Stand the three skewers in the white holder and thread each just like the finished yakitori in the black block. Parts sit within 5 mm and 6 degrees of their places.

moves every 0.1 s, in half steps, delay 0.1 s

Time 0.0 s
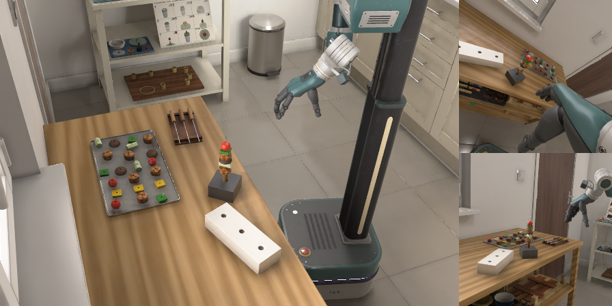C540 R556711552500600500400500492096t515488623i521606624m504606625r487607622l472604602e597705624

hold
Rm500498500
Ri498500500m500481499r500489501l500498501
Ri496500500m500456485r500458494l502476507
Ri495500500m502445462r502437467l506446496
Rm502459456r503449447l507439468
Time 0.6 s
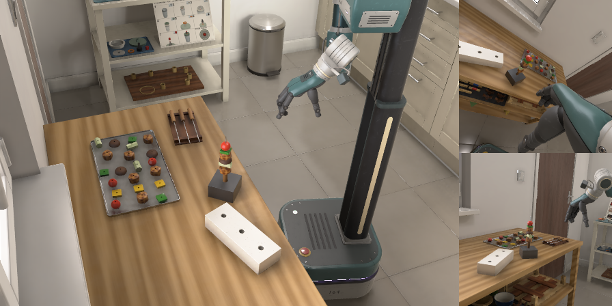C540 R556711552500600500400500492086t515488623i518605624m504572617r487577620l473589608e597705624

Ri498500500m502483469r502477457l505462455
Rm501496487l501489465
Rm500499494l500500486
Rm500500496r500500498l501500497
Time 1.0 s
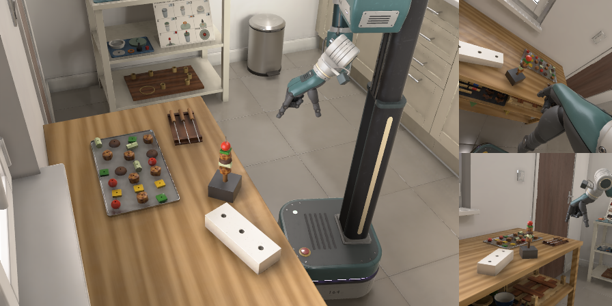C540 R556711552500600500400500492072t515488623i516605624m506544578r490539571l478538564e597705624

Rm500500497r500500498l501500498 B500502504
Rr500500498 B500508514
R501500498r500500498l500500498 B500517530
Rr500500498 B500526545
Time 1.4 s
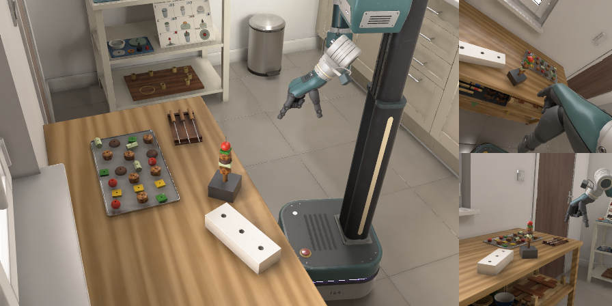C540 R558711549500600499401500489072t515488623i515605624m506544575r490539569l479538562e597705622

Rl500500499 B499533557
Rr500501499l500501499 B499538566
Rr500501499 B498542573
B498544577
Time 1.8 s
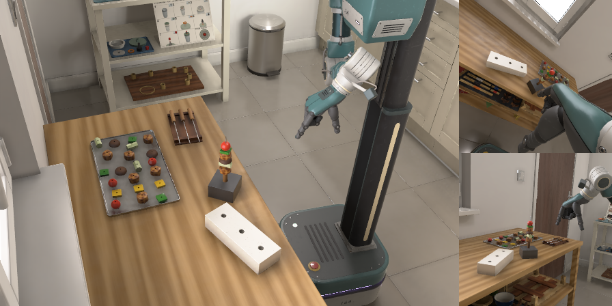C540 R570711526500600500404500473072t515488623i515605624m506544575r490540567l479539560e596704607

B498544578
B498542575
B498539569
B498534560
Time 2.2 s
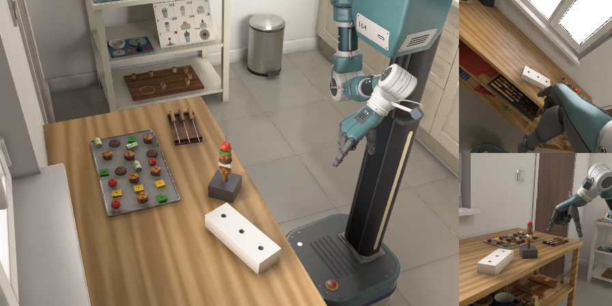C540 R591711500500600500412500452072t515488623i515605624m506544575r490540566l479539560e598705585

B499527549
B500520536
B500512521
hold
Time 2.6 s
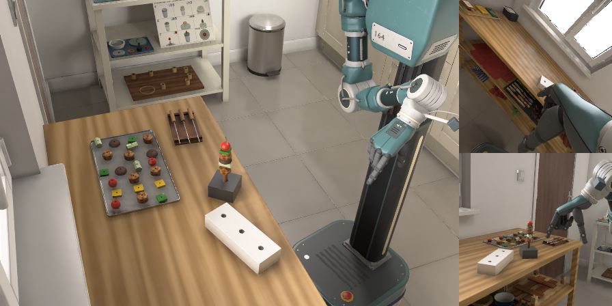C540 R607711487500600500419500441072t515488623i515605624m506544575r490540566l479539560e603705571

hold
hold
hold
hold
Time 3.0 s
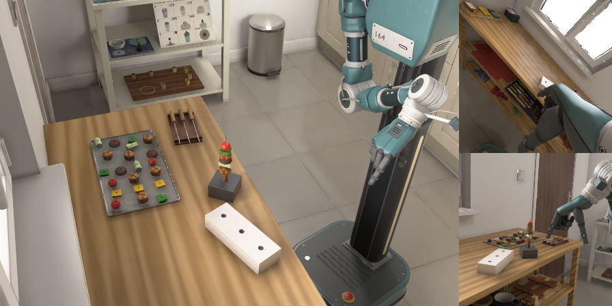C540 R607711488500600500419500441072t515488623i515605624m506544575r490540566l479539560e604705570

hold
E487500
E461500
E426500
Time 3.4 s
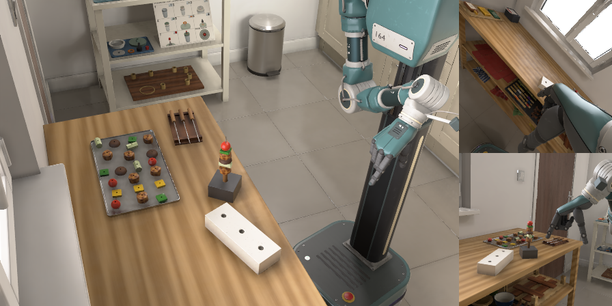C540 R607711487500600500419500441072t515488623i515605624m506544575r490540566l479539560e604705570

E393500
E370500
E362500
E370500
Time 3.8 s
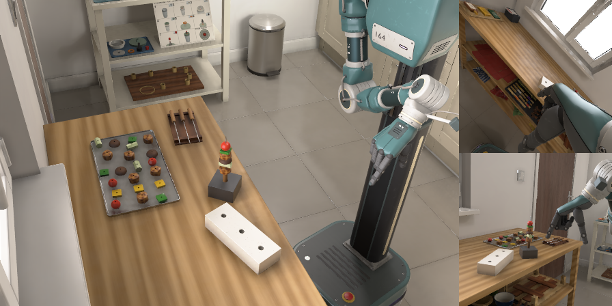C540 R607711487500600500419500441072t515488623i515605624m506544575r490540566l479539560e604705570

E393500
E429500
hold
hold
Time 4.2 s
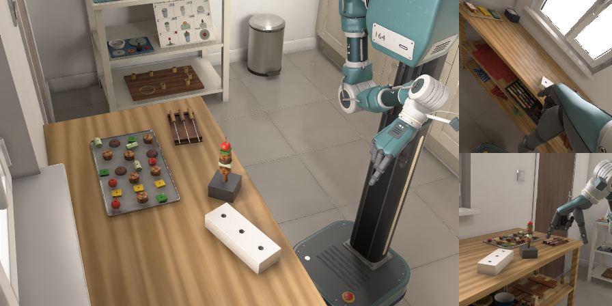C540 R607711487500600500419500441072t515488623i515605624m506544575r490540566l479539560e604705570

hold
hold
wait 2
R493502507500496500500t500501500i500499500e483504507
R483502517498490498500t500506502i500494502e461508516
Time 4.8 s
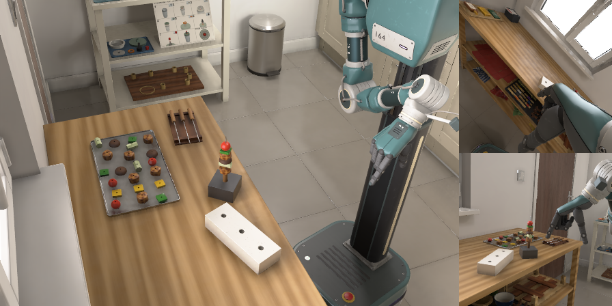C540 R607711487500600500420500441072t515488623i515605624m506544575r490540566l479539560e603705570

R468502531499480496500t500512501i500489501e424510530
R454504543497474493500t500515501i500485501e409510547
R442506553497468491500i500488500e409506570
R437508558500464490500t500510500i500490500e416500587
